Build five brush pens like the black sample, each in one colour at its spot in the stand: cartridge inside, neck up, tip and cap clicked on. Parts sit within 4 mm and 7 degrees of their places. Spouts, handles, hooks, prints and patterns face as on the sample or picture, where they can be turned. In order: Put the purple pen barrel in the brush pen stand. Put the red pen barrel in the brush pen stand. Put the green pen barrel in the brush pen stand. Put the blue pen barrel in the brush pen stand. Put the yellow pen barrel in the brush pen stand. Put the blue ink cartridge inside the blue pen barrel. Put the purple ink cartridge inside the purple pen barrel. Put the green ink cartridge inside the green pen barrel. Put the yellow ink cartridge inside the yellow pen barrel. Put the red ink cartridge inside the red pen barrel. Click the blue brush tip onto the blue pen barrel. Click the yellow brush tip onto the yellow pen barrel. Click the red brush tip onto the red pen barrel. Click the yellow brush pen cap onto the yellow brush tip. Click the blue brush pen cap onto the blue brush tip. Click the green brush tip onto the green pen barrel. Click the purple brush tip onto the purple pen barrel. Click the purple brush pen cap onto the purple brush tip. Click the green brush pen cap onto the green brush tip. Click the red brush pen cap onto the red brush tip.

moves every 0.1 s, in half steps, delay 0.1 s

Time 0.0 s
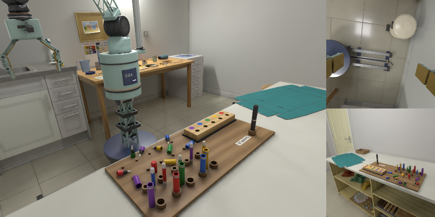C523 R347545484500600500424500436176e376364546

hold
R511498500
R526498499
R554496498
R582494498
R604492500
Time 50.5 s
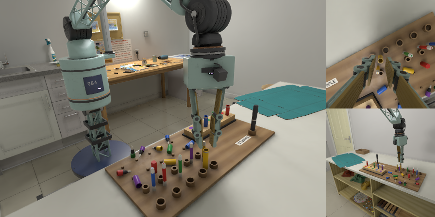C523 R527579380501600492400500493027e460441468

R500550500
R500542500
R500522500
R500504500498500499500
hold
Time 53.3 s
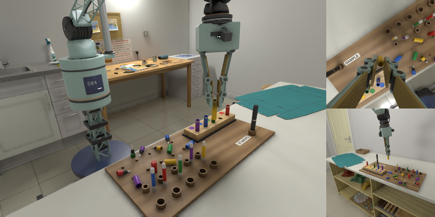C523 R541559411501599490400501503016e466416488

R547514606504508501500
R547520606502508501500
R545526604502508501500
R544536601503508499500
R540544595503508499500
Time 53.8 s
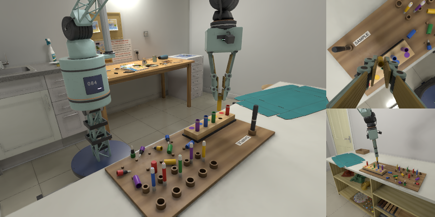C523 R553564438499599490401500510016e475412503

R530548575
R523548553
R511536527
R505522510
R500506500503502499500
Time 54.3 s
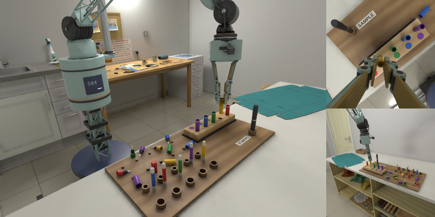C523 R559575453499600490401500513016e483416511

hold
hold
hold
R500510500
R500522500
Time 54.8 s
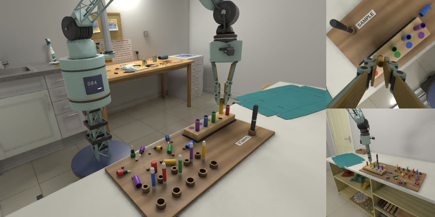C523 R559575453499600491401500514016e483416510

R500528500
R498524499
R498518499
R500516500
R502516501
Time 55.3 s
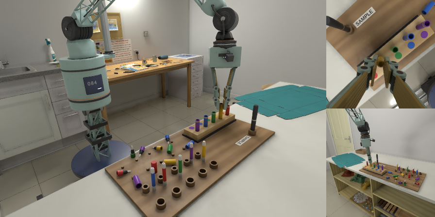C523 R559581452499600491401500514016e485420509

R500516500
R500520500
R500522500
R500518500
R500512500
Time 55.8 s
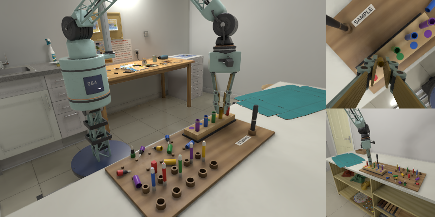C523 R559586453499600491401500514016e486423508

hold
R500502500
hold
hold
R500502500500500500511
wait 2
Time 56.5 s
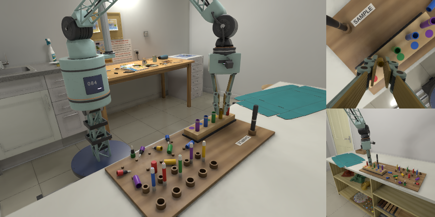C523 R559587453499600491401500514019e486424508

hold
hold
hold
hold
hold
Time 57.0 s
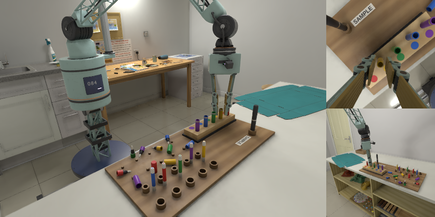C523 R559587453499600491401500514027e486424508

hold
hold
hold
R500490500500500500493
R500474500
R498444495
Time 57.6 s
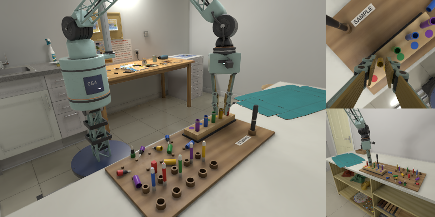C523 R559587453499600491401500514025e486424508

R490422488
R472418464499502502500
R455434441497504501500
R442456424497504503500
R434468417497506503500
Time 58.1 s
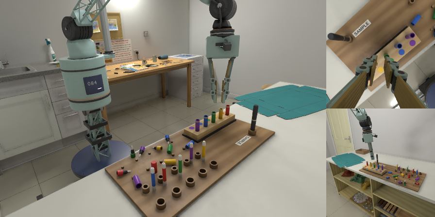C523 R553569444499599490401501516020e479413507

R436480413495506502500
R434490412495506502500
R433494414495506502500
R434496412493506502500
R434500412492506504500
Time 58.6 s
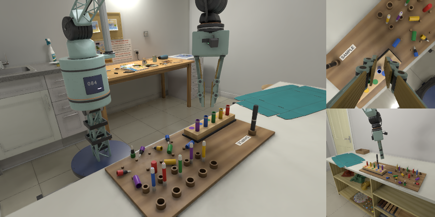C523 R536565422497599487402500521020e468410497

R433502414492506504500
R434506412493506502500
R432508412493506502500
R433508414493506502500
R435510415492508504500
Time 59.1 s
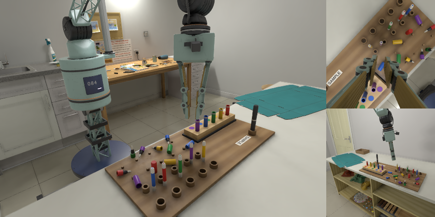C523 R518566400495598483403500526020e459412485

R433512414492508504500
R433514414493506502500
R435518415491506501500
R435518415491506501500
R437520416493504502500
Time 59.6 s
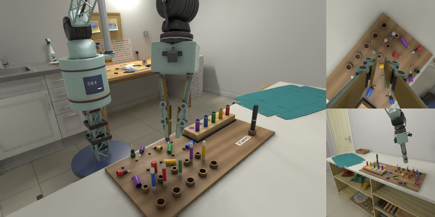C523 R503569380493598480405500531020e451418474

R436522417493504502500
R445524429
R460522447
R477518468
R492514487
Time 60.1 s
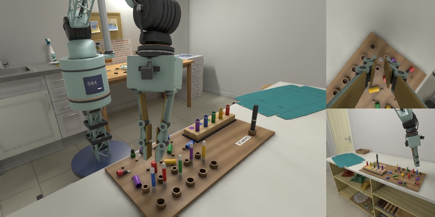C523 R488575360492597477406500534020e443427463

R499504497
hold
hold
hold
R503510499
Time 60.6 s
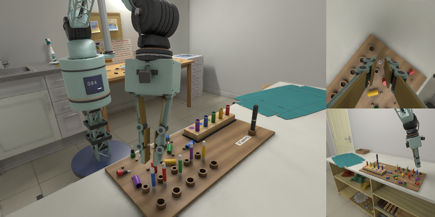C523 R487576359492597476406500534020e442428462

R501522498
R501534498
R500534500
R500526500
R500514500
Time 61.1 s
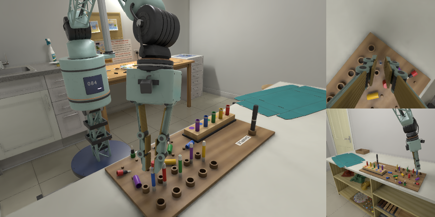C523 R487582359491597476406500534020e443431461

R500504500
hold
hold
R500500500500500500488
hold
hold
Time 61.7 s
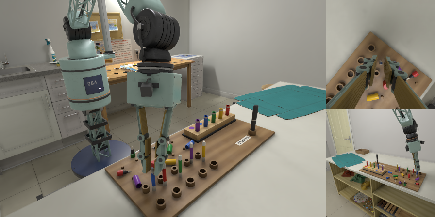C523 R487583359492597476406500534015e444432460

hold
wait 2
R500490500
R499474502
R501440503
R504412506
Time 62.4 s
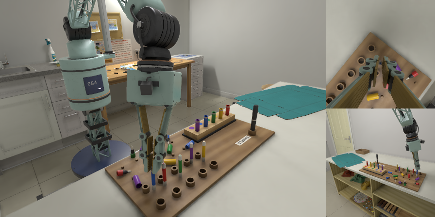C523 R488582359492597476406500534009e443431461

R514396520502496501500
R525400537502490501500
R538416559501486503500
R548432573501486503500
R557452584501486503500
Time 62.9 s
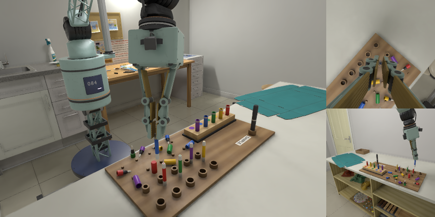C523 R491560364493597475404501529009e442414471

R561464590502486501500
R564478593502486501500
R564488593504486501500
R565498596504486501500
R563502595503484499500
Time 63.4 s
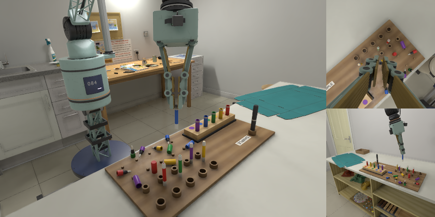C523 R508549389496596473401500515009e449401486

R563506595503484499500
R563510595504486501500
R565516596504486501500
R563520595503486499500
R560524592503486499500
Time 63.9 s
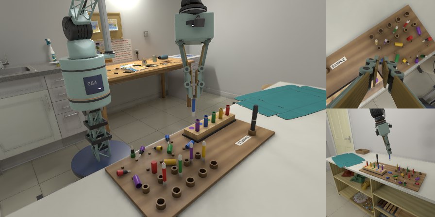C523 R524551413499596473400499502009e458396499

R559530589503488499500
R551532576503492499500
R540528559503496499500
R522522533
R511516517
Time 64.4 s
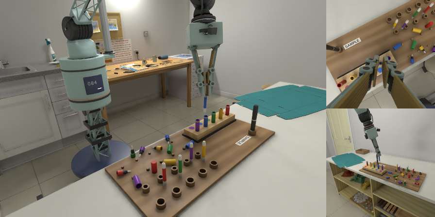C523 R538558434501596473400500494009e467397509

hold
hold
hold
R498506499501498496500
R498514499
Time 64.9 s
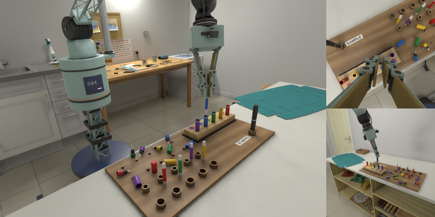C523 R539560436502597474400500493009e468398510

R498516499501500496500
R500516500
R500516500
R500522500
R500538500
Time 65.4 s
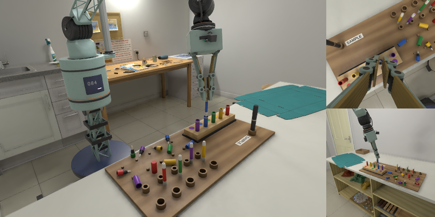C523 R539564436504597475400502493009e469400508

R500554500
R500564500
R499562502
R499542502
R500524500
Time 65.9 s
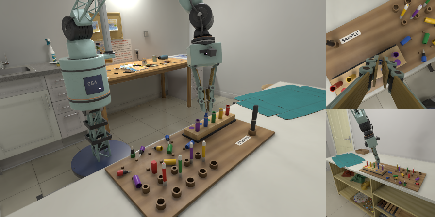C523 R539576436504597475400502493009e473407505

hold
R500500500
hold
hold
R500500500500500500511
hold
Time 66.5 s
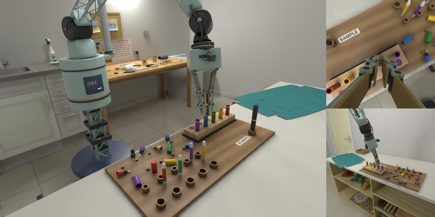C523 R539580436504597475400502493009e474409504

hold
hold
hold
hold
R500490500
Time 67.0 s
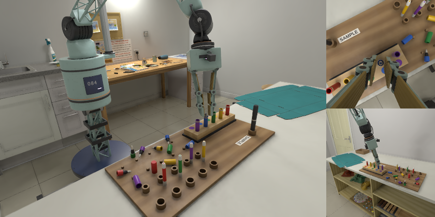C523 R539580436504597475400502493021e474409504

R499478497
R493454485
R485440465
R473446439499500502500
R462466418
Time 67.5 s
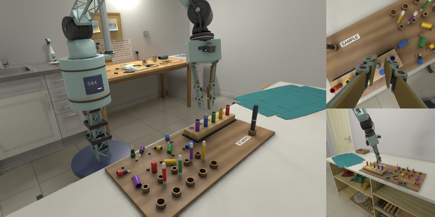C523 R537570431504597474400502493021e470405504

R458488404
R455498401
R459506402
R458514404497500501500
R456520405
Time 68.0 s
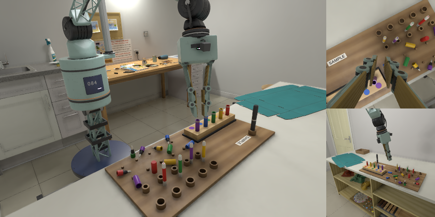C523 R526568407503597475400501493021e462407492

R459524408497500501500
R466528424
R476530442
R486522467
R495514485
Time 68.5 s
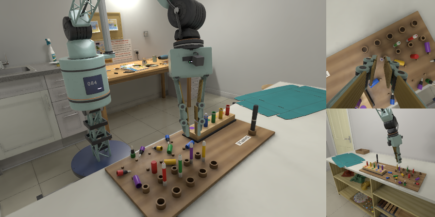C523 R518575388502597476400500493021e457417479

hold
hold
R499500502
hold
hold
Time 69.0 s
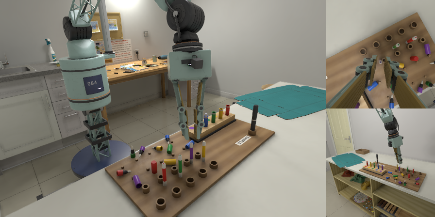C523 R517576387502597475400500493021e457419478

hold
R501510498
R501520498
R499532497
R498534499
R500528500
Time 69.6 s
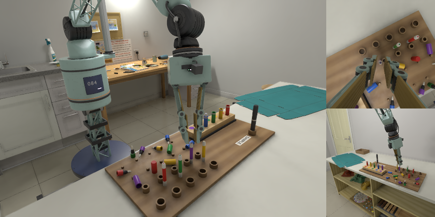C523 R517579387502597475400500493021e457421477

R502516501
hold
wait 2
R500500500500500500488
hold
hold
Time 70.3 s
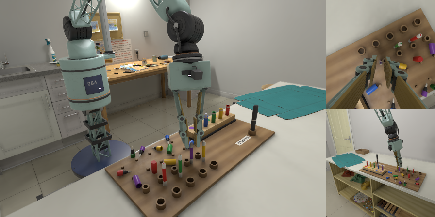C523 R517583387502597474400500493021e458423476

hold
hold
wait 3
R499492502
R502480507
R508458526
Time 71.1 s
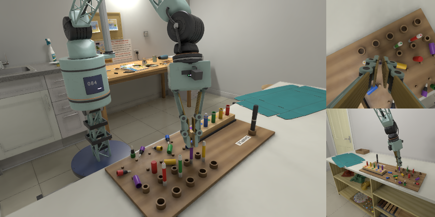C523 R517583387502597474400500493009e458423476

R514444550
R519438571
R524442581
R526450586501500503500
R527452591
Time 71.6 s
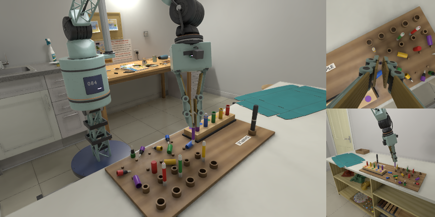C523 R521570400503596473400501493009e458410487

R526456592
R527462591
R523476578
R520488563
R510500538
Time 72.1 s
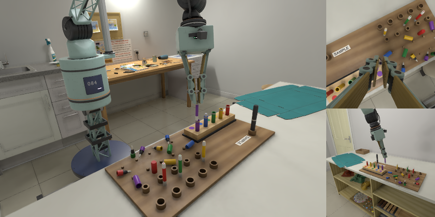C523 R527560423502596473400500493009e461397502

R505506517
R501506503
hold
hold
hold
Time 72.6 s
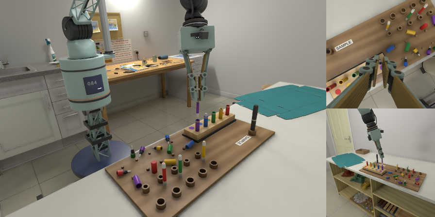C523 R529560428502597474400500493009e463396504

R502508501
R501512503
R502516501
R502516501
R502518501
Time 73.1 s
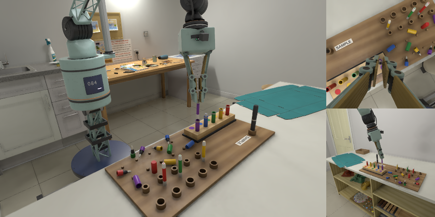C523 R529562428502597474400500493009e463398504

R500524500
R498538499
R498554499
R500564500
R500562500
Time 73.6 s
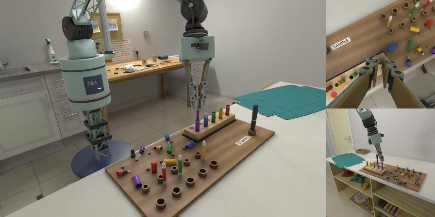C523 R529570428502597474400500493009e466403501

R500544500
R499522502
R499506502
hold
hold
